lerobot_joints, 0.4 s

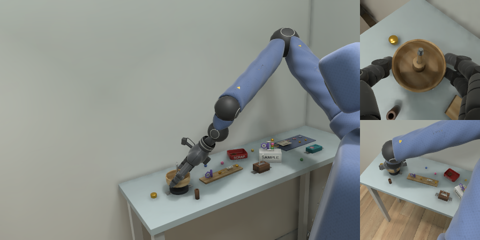R joints 131 25 -119 131 -53 -18 -98, 703 15 916, 60 24 -76, 37 -93 0, 93, tips 0 -60 177, 15 55 178, -15 55 178. Torso joints 458. Camera -81 794 1505, 66 -68 -30, -73 -67 -8
{"j1.pos": 131.4, "j2.pos": 25.1, "j3.pos": -118.7, "j4.pos": 131.3, "j5.pos": -52.9, "j6.pos": -18.2, "j7.pos": -98.5, "grip.pos": 61, "thumb_x.pos": 0.0, "thumb_y.pos": -60.3, "thumb_z.pos": 176.6, "index_x.pos": 15.2, "index_y.pos": 54.8, "index_z.pos": 177.9, "middle_x.pos": -15.2, "middle_y.pos": 54.7, "middle_z.pos": 177.8, "t1.pos": 457.8}

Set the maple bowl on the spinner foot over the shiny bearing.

{"j1.pos": 131.1, "j2.pos": 26.1, "j3.pos": -118.5, "j4.pos": 131.3, "j5.pos": -51.9, "j6.pos": -18.0, "j7.pos": -101.0, "grip.pos": 64, "thumb_x.pos": 0.0, "thumb_y.pos": -63.6, "thumb_z.pos": 176.5, "index_x.pos": 15.2, "index_y.pos": 58.0, "index_z.pos": 178.0, "middle_x.pos": -15.2, "middle_y.pos": 57.9, "middle_z.pos": 177.9, "t1.pos": 457.8}
